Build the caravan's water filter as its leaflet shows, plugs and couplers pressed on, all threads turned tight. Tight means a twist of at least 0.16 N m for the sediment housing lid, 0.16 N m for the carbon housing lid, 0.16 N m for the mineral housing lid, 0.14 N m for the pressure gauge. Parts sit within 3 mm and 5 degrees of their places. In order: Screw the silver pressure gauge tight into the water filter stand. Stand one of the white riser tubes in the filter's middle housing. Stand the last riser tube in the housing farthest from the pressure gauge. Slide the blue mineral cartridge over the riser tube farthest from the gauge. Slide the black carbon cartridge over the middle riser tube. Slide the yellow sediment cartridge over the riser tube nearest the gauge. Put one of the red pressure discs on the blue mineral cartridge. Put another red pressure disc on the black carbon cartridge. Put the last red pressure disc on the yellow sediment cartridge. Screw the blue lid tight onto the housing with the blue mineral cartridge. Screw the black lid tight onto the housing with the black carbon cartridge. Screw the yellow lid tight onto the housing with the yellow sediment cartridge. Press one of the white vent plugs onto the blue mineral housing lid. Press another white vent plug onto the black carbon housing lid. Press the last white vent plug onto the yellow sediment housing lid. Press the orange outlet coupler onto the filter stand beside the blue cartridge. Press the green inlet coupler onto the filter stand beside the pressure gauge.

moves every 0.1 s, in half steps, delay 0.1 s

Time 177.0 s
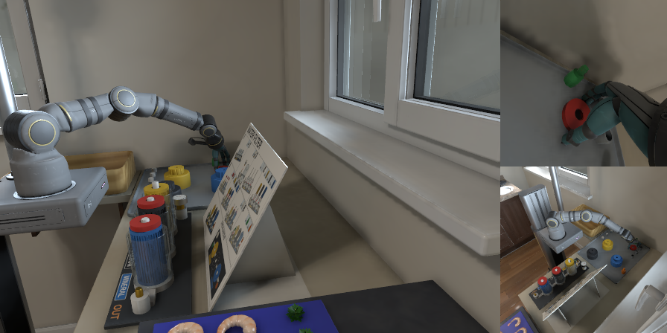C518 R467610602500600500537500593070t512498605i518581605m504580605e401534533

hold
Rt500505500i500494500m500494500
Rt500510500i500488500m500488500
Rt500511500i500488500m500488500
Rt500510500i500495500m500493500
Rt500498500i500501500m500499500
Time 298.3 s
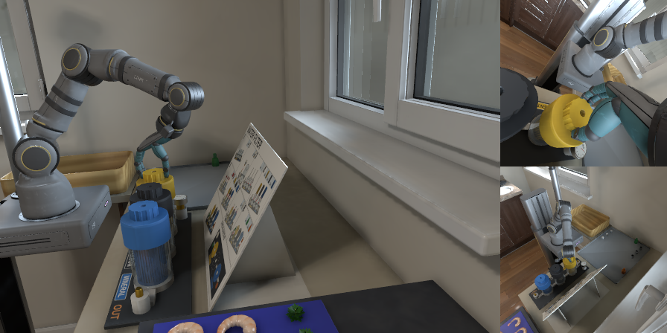C518 R438570466500600501407499536044t504511603i520567605m504567605e396504493

Rt512515499i498491499m500495499
Rt499500500i501500500m501500500
Rt500499500i501501500m500501500
Rt501499500i500501500m500502500
Rt502498500i500502500m500502500
Rt501498500i500502500m500503500
Rt505491500i499508500m500508500
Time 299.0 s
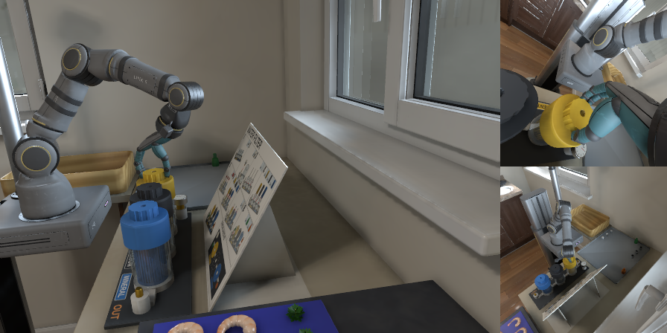C518 R438570466500600501407499537049t503508603i521569605m504570605e396504493

Rt506491501i498510500m499509500
Rt507494501i498507500m499506500
Rt505498501i498503500
Ri499500500
Rt502501500
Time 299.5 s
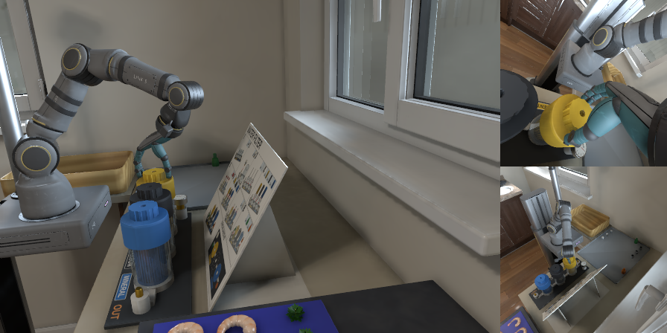C518 R438570466500600501407500537066t512500604i518579605m503579605e396504493

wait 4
R500486500500496500500
R500466500500490500500
R497452508502470500500
R492454524504440498500
R487466539508412499500
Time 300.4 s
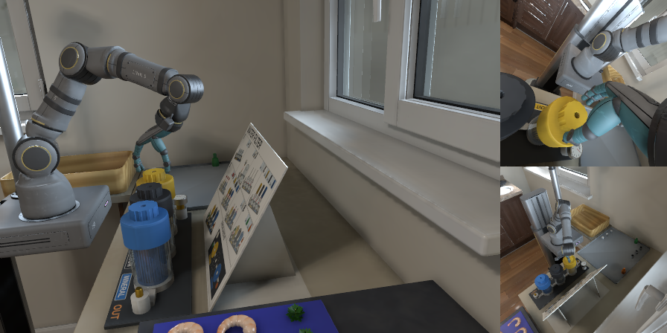C518 R438564467500600501404500527066t512500604i518579605m503579605e393502493

R485482551508392501500
R484494555510384503500
R484502557508382503500
R484508555508382505500
R485510553508382507500
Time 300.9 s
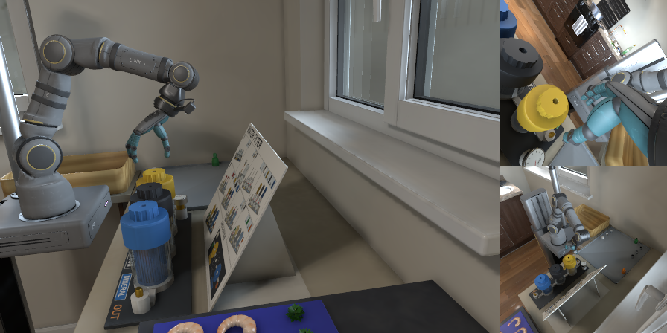C518 R434561477497600506410500455066t512500604i518579605m503579605e382497494

R487512553505382508500
R487514553505382508500
R486516555503382508500
R486518557501382510500
R484518559499384510500
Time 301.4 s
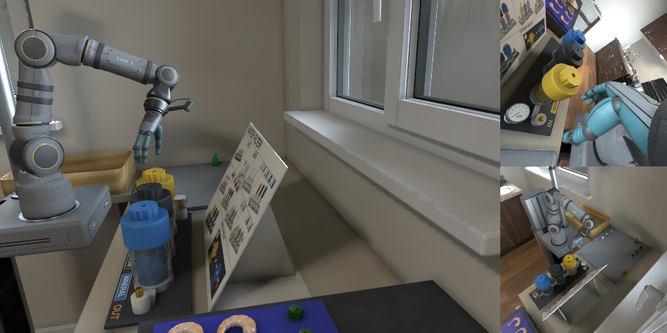C518 R430564490485599502489500401066t512500604i518579605m503579605e368493487

R484520561499388510500
R480522567499404508500
R477528579500430504500
R472534594500460502500
R467544614
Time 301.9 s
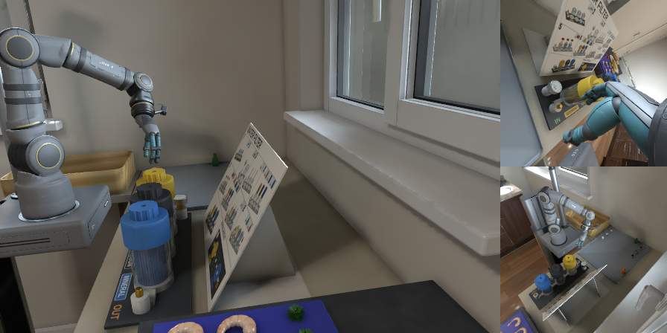C518 R426570505483598488559500419066t512500604i518579605m503579605e363492483

R462550628
R459556634500500500500
R459556634
R459556634e517536607
R459556634
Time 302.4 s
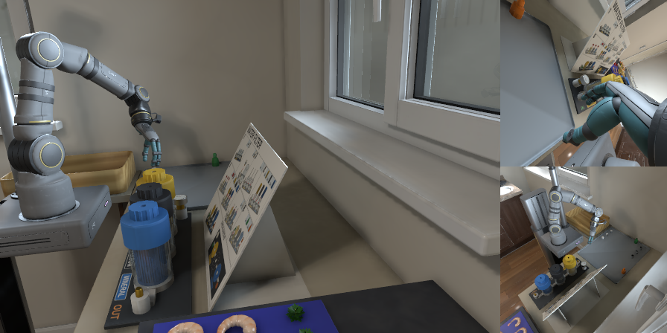C518 R417581533484598486562499422066t512500604i518579605m503579605e369496504

R459556634
R462554628
R464550618
R469540600
R477530577
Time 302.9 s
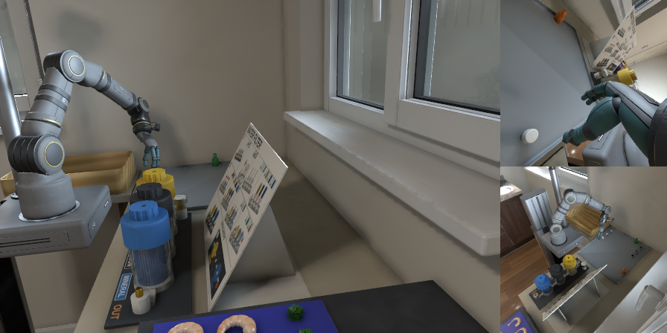C518 R408593562484598486562499422066t512500604i518579605m503579605e371509525

R487518549
R496508524
hold
hold
hold
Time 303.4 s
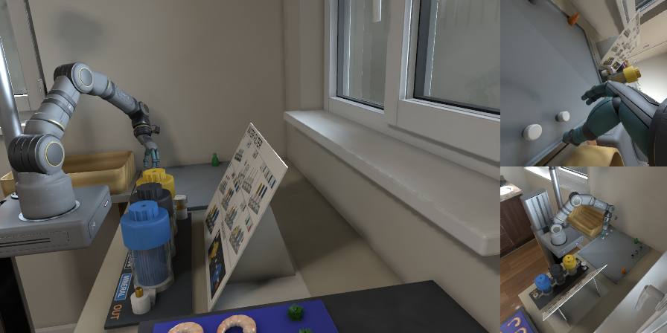C518 R406596570484598487562500421066t512500604i518579605m503579605e371514530

hold
hold
R502498496
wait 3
R500514496t500504500i499498500m500497500
R500528496t500509500i499492500m500491500
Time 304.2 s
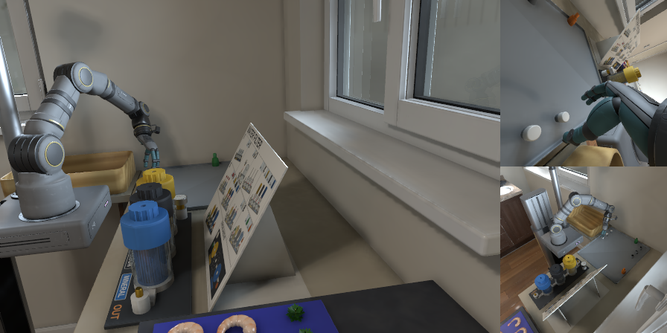C518 R406596570484598487562500421064t512501604i518578605m503578605e371514530

R500540496t500513500i500489500m500488500
R500542496t500511500i500489500m500488500
R500538496t500504500i500496500m500495500
R500532498t500503500i500496500m500497500
R500520498
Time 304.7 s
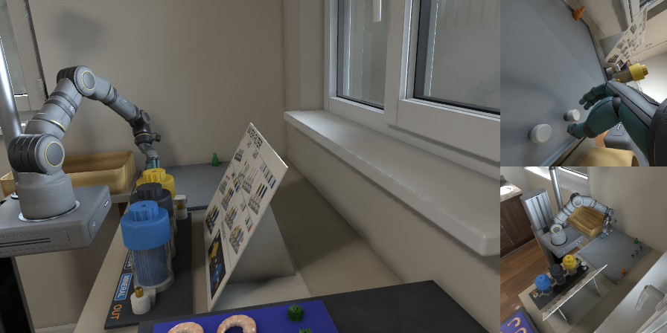C518 R406605570484598487562500421040t512513604i518566606m503565605e372517532

Rt501506499i500495499m500497499
Rt501500500i500499500m500499500
Rt500503500i500497500m500498500
Rt500499500i500501500m500501500
Rt500501500i500498500m500498500
Rt500504500i500495500m500496500
Ri500495500
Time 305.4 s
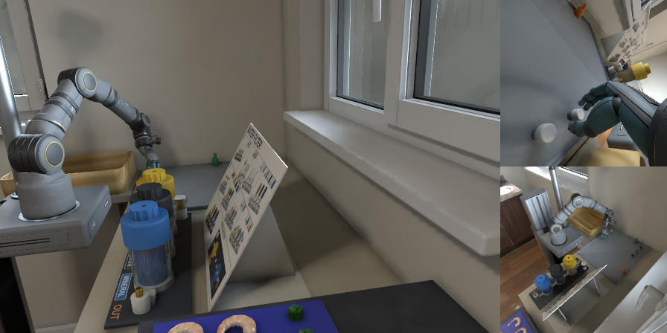C518 R406606569484598487562500421031t513517604i518561605m503561605e372517533

Ri500495500m500495500
Rt500503500i500495500m500496500
Rt500503500i500495500m500496500
Rt500503500i500495500m500495500
Rt500503500i500495500
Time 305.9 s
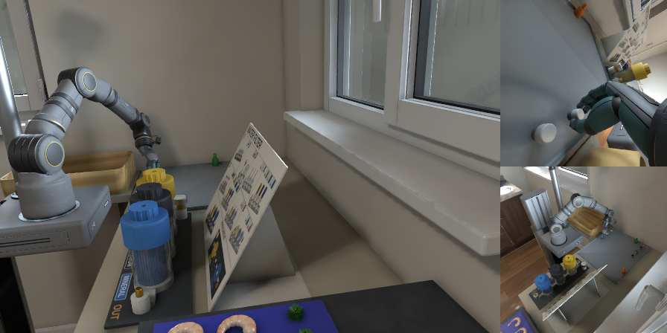C518 R406606569484598487562500421019t513522604i518553605m503555605e372517533

Rt499504500i500495500m500495500
Rt500499500i500499500m500495500
Rm500495500
Rt500499500m500495500
Rt500505499i500495499m500500499
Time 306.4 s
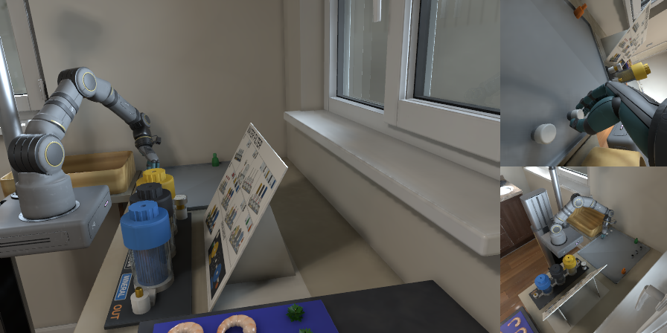C518 R406606569484598487562500421016t513522604i518551606m503549606e372517533

Rt500510498i500492498m500499498
R502496498
R503470492t501508498m500498499
R505442480
R515418447500498500500
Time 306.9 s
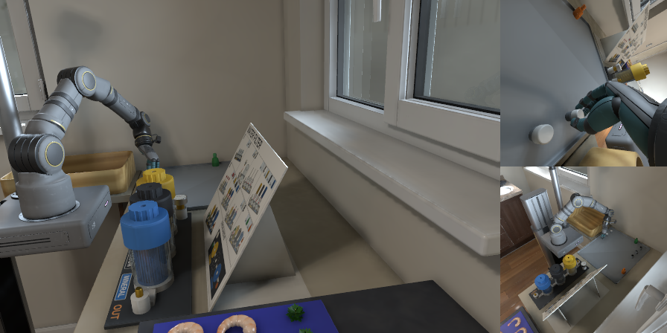C518 R406602568484598487562500421013t512524604i518550606m503549605e371515531

R524410413500496500500
R531414386500494500500
R534420374500494502500t501509498i499493497m500497499
R535428368498494502500t502510498i499492497
R537432364498494500500t502511497
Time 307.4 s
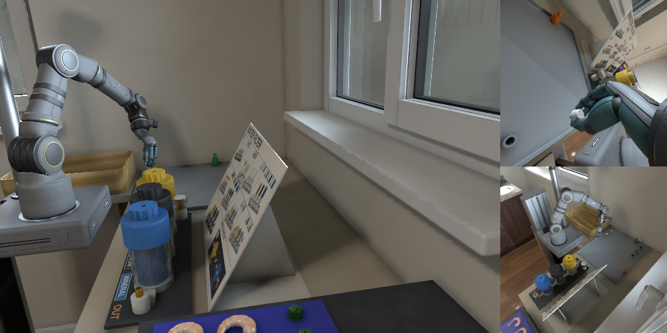C518 R412584546484598487565501424013t513523604i518550605m503549605e369499509

R535436362498494500500
R537440362498494500500i499492497
R537442360498492500500
R537444360498492500500
R537446358500492500500
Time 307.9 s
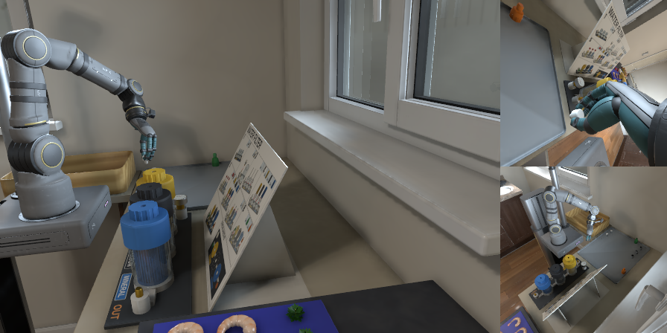C518 R420571516485598486569501427013t513524604i518550605m503549605e362492483

R539448358498494500500
R539450358498494500500e454516407
R539452358498494500500e453520417
R537456356498492500500e455524427
R537458356498492500500e454524441
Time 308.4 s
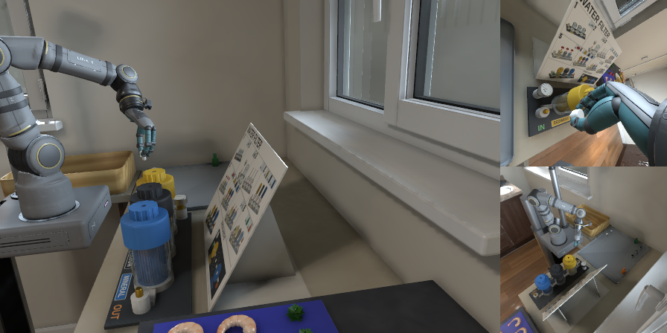C518 R428560485485598486572501431013t513524604i518550605m503549605e352495463

R539460354498492500500e459524455
R539462354498494498500e468520466
R540466352498494500500e478516475
R540468352498494500500e487510481
R542474352498494500500e499508486
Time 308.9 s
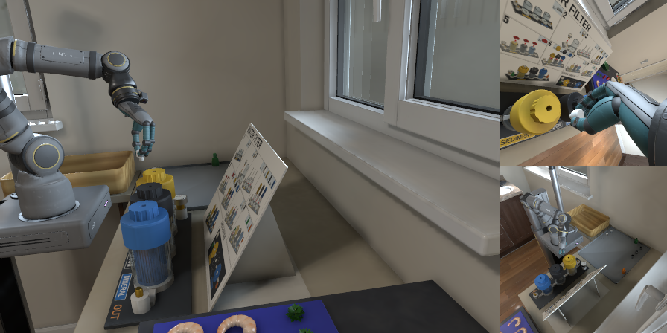C518 R435553457486598485576501435013t513524604i518550605m503549605e346499456

R542480350498494498500e509504489
R542490350498494498500e521502487
R540502352498494498500t501511497i499491497m501499500e531502484
R537522364496494498500e536506476
R532540384e536510472
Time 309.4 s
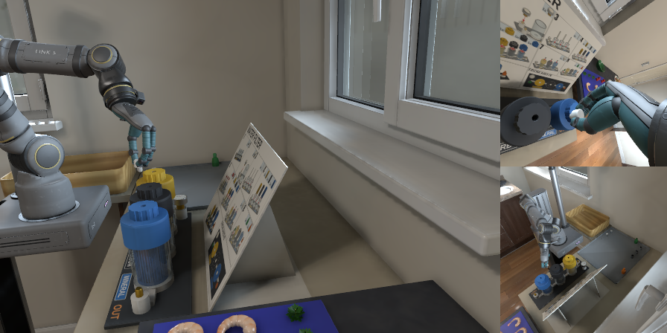C518 R443551425487598485579502438013t513524604i518550605m503549605e349500452

R521550421496496500500
R513548457
R505532482
hold
hold
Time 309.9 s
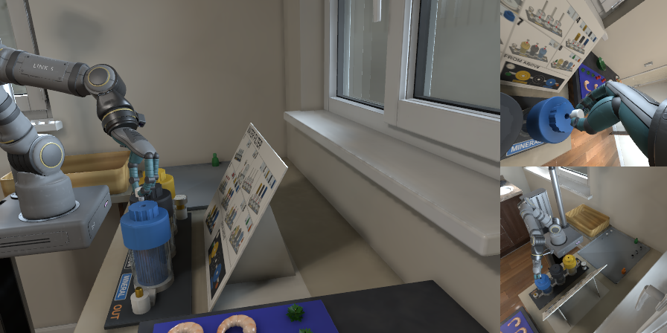C518 R447561412487598483580501440013t513524604i517550606m504549605e354502448

R502500500
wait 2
R502502500502500498500
R502506502502500496500
R502508502
R502508500
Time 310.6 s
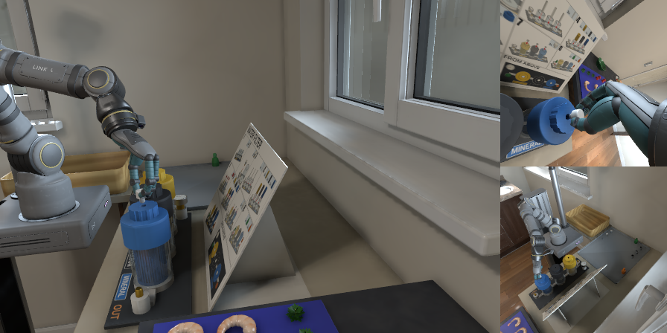C518 R447561412488598484580500440013t513524604i517550606m504549605e354502447

R502508500
R502508500
R502506500
R502506500
hold
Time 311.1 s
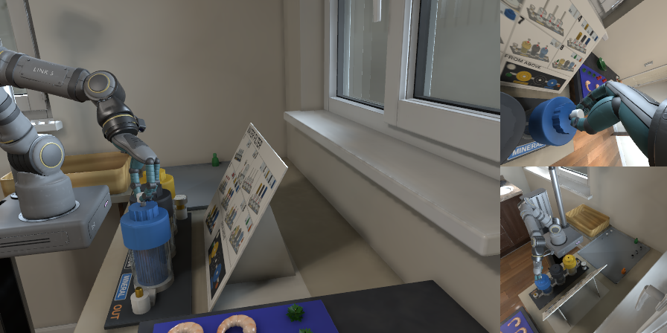C518 R447563412489598484580499440013t512524604i517550605m504549605e354502447

hold
hold
R500506500
R500510498
R500514498
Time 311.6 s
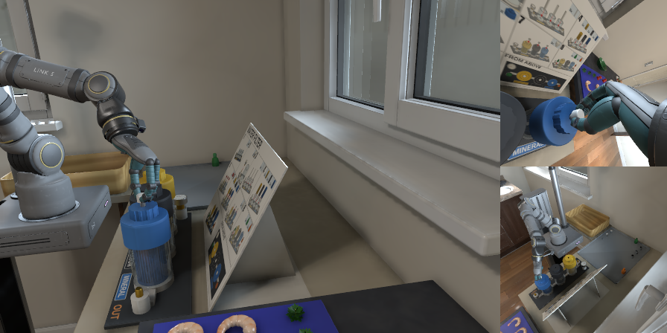C518 R447563412489598484580499440013t512524604i517550605m504549605e354502448

R500516498
hold
hold
hold
Rt502508499i500493498
Rt501503500i500498500m500499500
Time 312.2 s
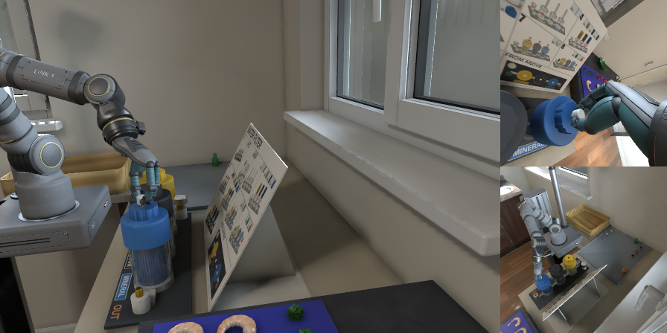C518 R447564412489598484580499440013t512524604i517550605m504549605e354502447

Rt500499500i500501500m500501500
Ri500501500m500502500
R500506500t500499500i500502500m500502500
Rt500498500i500503500m500503500
Rt500494500i500508500m500507500
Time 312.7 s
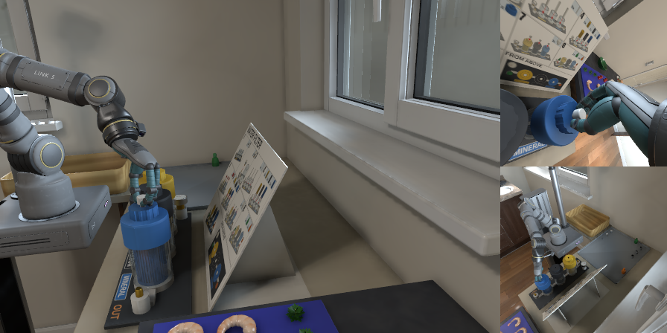C518 R447565412489598484580499440017t512521604i518552606m504552605e354502447

Ri500511500m500508500
Rt501497500i500512500
Rt501501500i500510500
R502498498502500498500i500507500
R500486498510500493500
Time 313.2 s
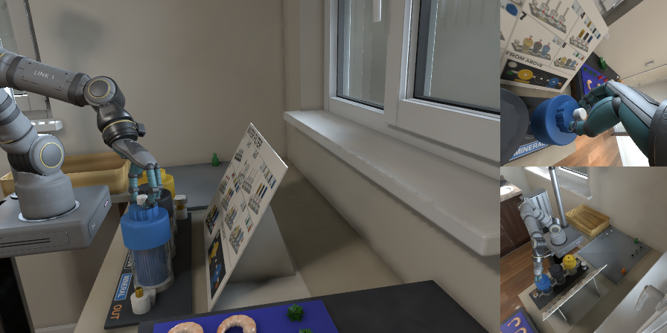C518 R447565412489598484580499440031t513518604i517564605m504560605e354502447

R500470498521500485500i500498500
R498462498525500484500i500496500
R498464498523500485500i500496500
R500478498515500491500i500497500
R500490498
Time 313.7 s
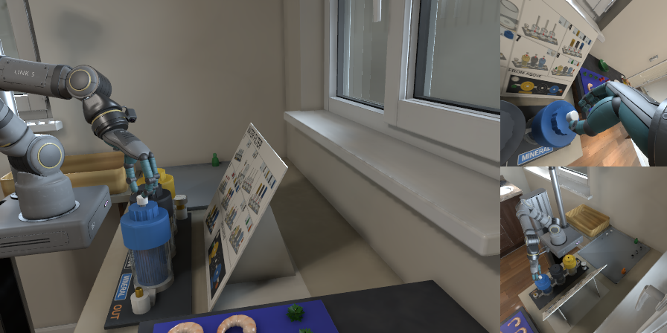C518 R447559412499600499580500440029t513519604i517561605m504560605e348506443

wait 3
R502500502
hold
R502502504
R502502504
hold
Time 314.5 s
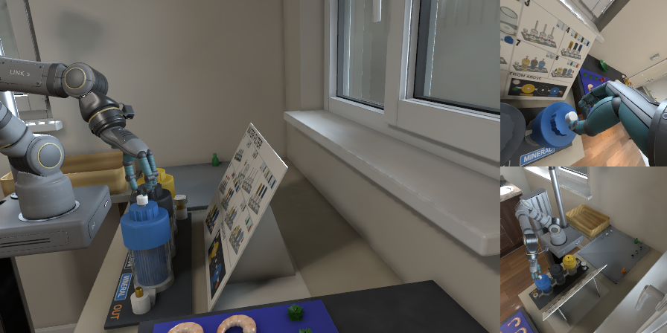C518 R447559412500600500580500440029t513519604i517560605m504560605e348506443

hold
hold
Rt498487500i500489501m500489500
Rt497482500i500478492m500479490
Ri500477491m500479489
Ri499481490m501481486
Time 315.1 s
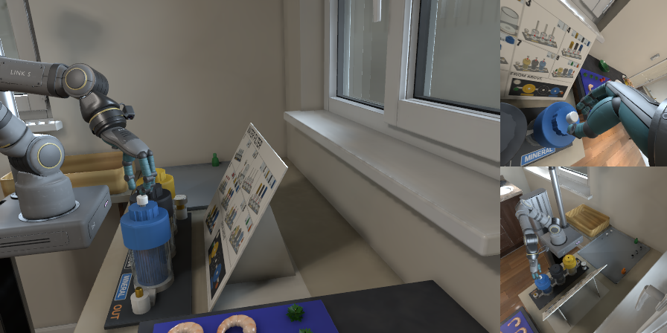C518 R447559412500600500580500440025t511506605i518544602m503544600e348506443

Ri498487489m501484484
Rm501486483
Ri499495493m500491486
Ri500497493m500497489
Ri500498493m500500491
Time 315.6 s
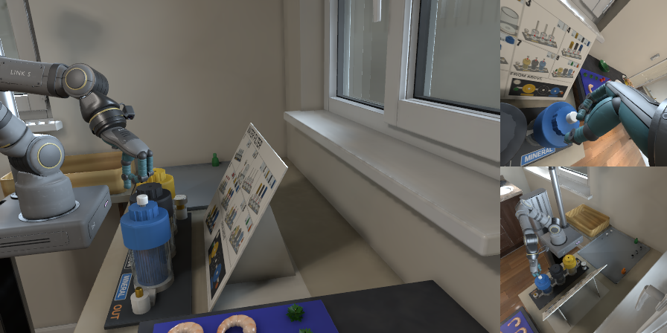C518 R447559412500600500580500440011t510501604i516527588m505523577e348506443

Ri500499494m500501493
Ri500499494m500502493
Ri500500493m500503493
Ri500500493m500503493
Ri500501493m500504494
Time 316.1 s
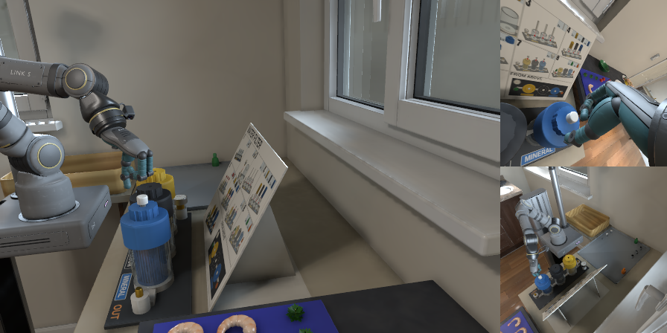C518 R447559412500600500580500440012t510501604i516525576m505525564e348506443

Ri500501493m500504494
Ri500502494m500504495
R502498498i500502494m500505495
Ri500502494
Ri501503494
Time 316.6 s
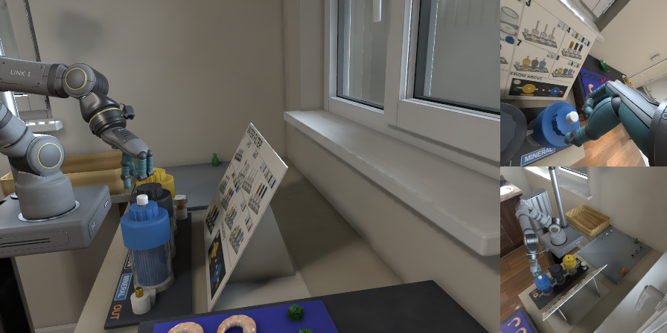C518 R447559412500600500580500440016t510501604i516527566m505532556e348506443

Ri501503494
Ri501504495
Ri500504495
R495508508i500504496
R489522521i500503497
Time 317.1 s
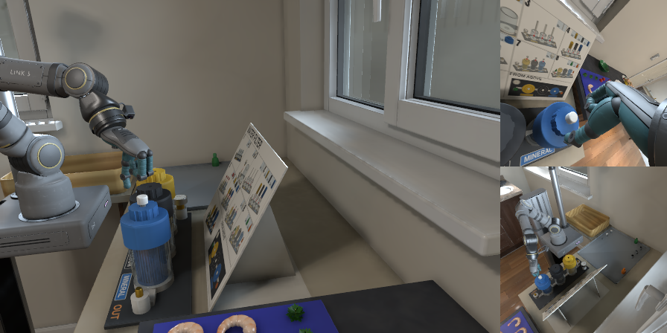C518 R447559412500600500580500440020t510501604i517533556m505534554e348506443

R486536527e484498507
R489546521
R495544512
R498534504
R500524502
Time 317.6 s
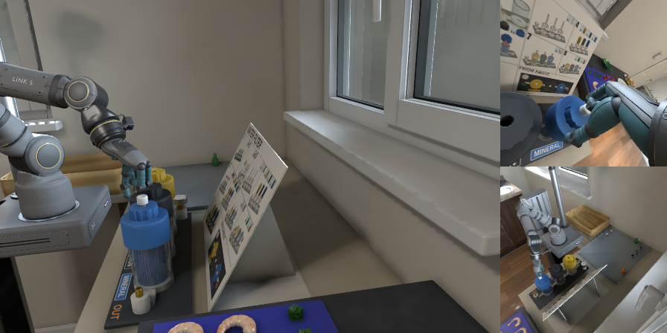C518 R444567416500600500580500440021t510501604i517535554m505534554e346506444

R500518500
R500522500
R500530500
R498534500m499501500
hold
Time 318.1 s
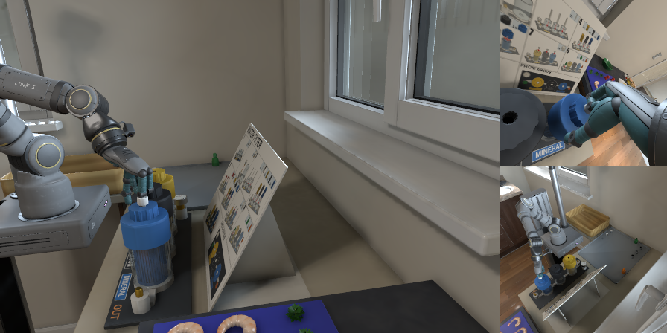C518 R444570416500600499580499440021t510501604i517535554m505533553e347505445

R500522502m499502502
R500520502
R500512502m500502504
R500500502m501502505
R502486500
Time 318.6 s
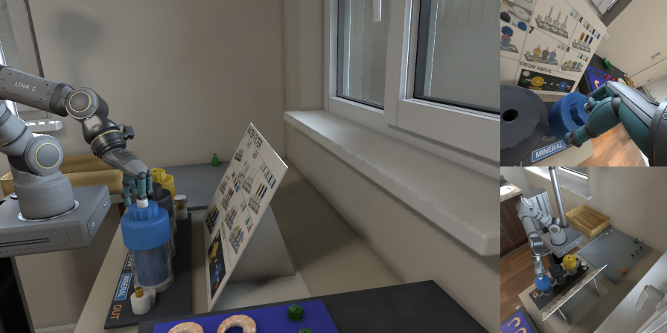C518 R444570416501600499580499440021t510501604i517535554m504534554e347505445

R502470498
R502454498m501500501
R500448500m500498498e490506495
R502456502m500498497
Rm499499497
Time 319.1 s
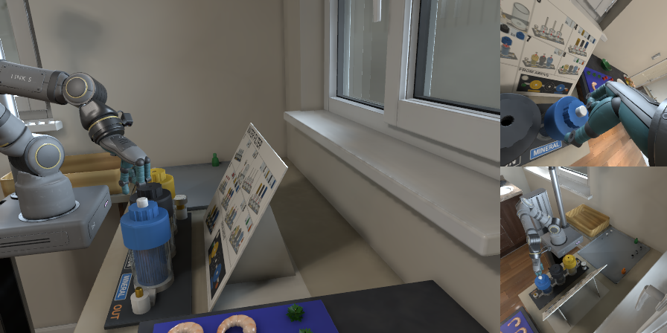C518 R444561416500600500580500440021t510501604i517535554m505534556e345506445

R502490500
hold
hold
hold
R494486524500498500500t503502500i500497522m500503529
R489472551498496500500t503508500i501513545m499530551
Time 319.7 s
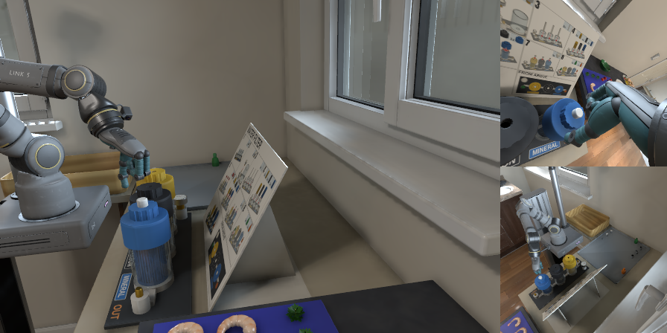C518 R444559417500600500580500440018t510501604i517532559m505532560e345506445

R480470593498492502500t502509500i501531547e466492526
R474480623498490504500t501508500i501532528e462496526
R469494640498488504500t500506500e460500524
R467502646496488504500t500504500e467502520
R464510648496488504500t500501500e475502512
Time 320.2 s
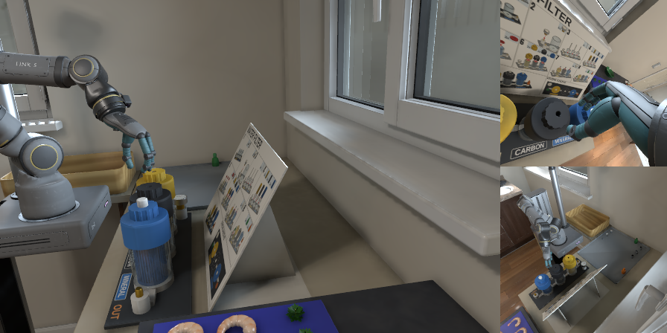C518 R438556442499600497584500446038t512512605i518563605m503564605e337505451

R466514648498488504500t501505500i500493499m500496500e485500509
R466518648498488504500t500499500i500501500m500500501e498496506
R466520648498488504500t500506499i500498500m500499500e512492507
R466522650498486504500t500501500i500504500m500502500e523484510
R466524648498486504500e535476516
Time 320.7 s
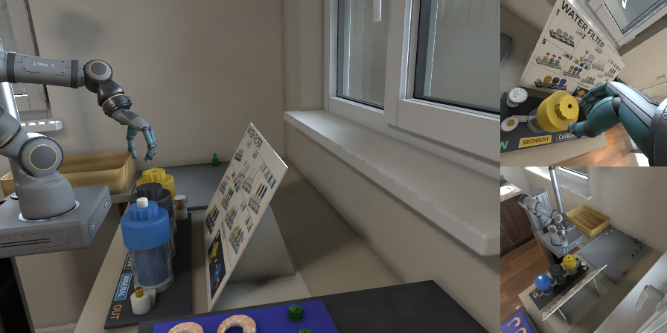C518 R430559474497600494589500454033t513516604i518561605m503563605e337504453

R466526648498486504500e544470527
R466528648496486502500t500499500e554466540
R466530648496486502500e559464552
R466530648498486502500e562462566
R466532648498484504500e563466580
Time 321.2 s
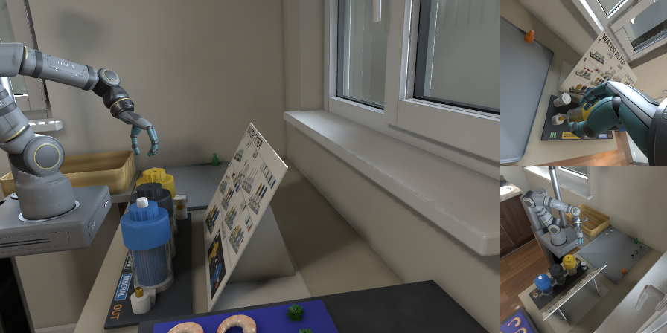C518 R422565506496599489593499463036t513515605i518564605m503564605e348496462

R466534648498484504500
R466536648496486504500
R466538648498486502500
R467540646498486502500
R467542644498486502500
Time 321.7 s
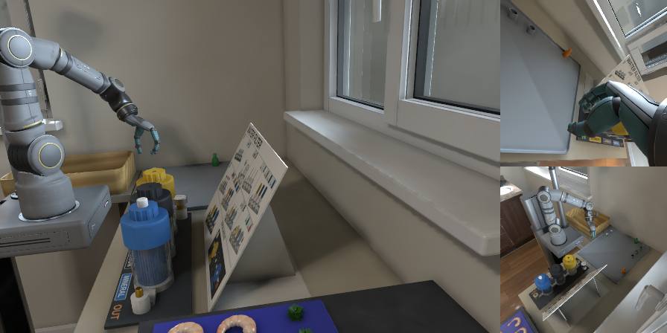C518 R415573538496599485596500473036t513515605i518564605m503564605e361492485

R467544644498486502500
R467546644498486502500
R467552642498488502500
R467556638498488502500
R470562626498488500500
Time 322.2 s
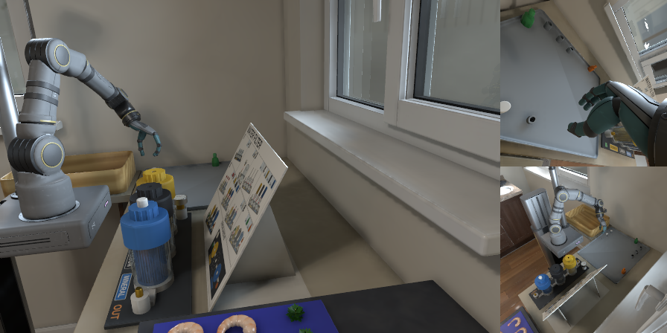C518 R407584569496598481598500483036t513515605i518564605m503564605e369500512

R475562609498490500500
R483558577500492500500
R489550549500494500500
R496532524
hold
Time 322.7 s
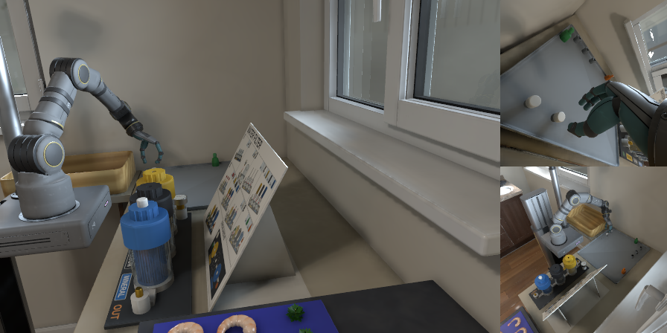C518 R403596585497598479599500488036t513515605i518564605m503564605e370511527

hold
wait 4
R500498496
hold
hold
hold
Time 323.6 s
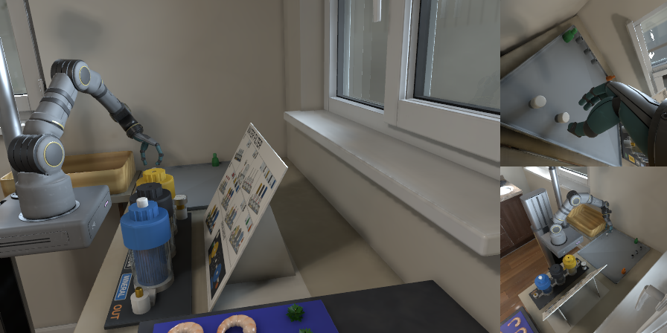C518 R403596585498598479599500488036t513515605i518564605m503564605e370511527

R502514496
R502528494
R502540494
R502542498
R502540498
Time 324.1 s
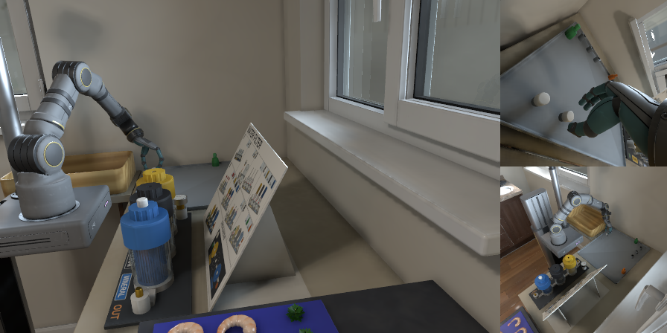C518 R403602585498598479599500488036t513515605i518564605m503564605e371513529

R502532498
R500520498
hold
hold
hold
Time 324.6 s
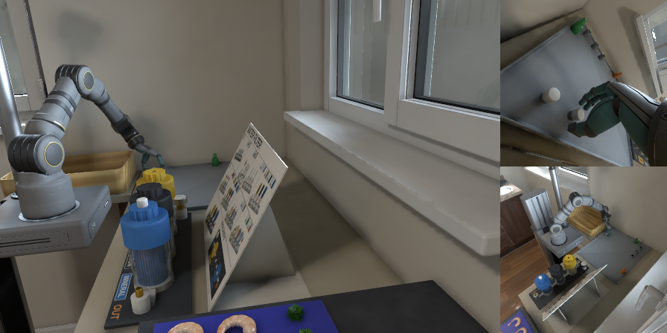C518 R403606585498598479599500488036t513515605i518564605m503564605e371515531

Rt500503500i500498500m500497500
Rt500505500i500496500m500495500
Rt500505500i500496500m500495500
Rt500505500i500496500m500495500
Rt500504500i500496500m500495500
Rt500505500i500496500m500495500
Rt500505500i500496500m500495500
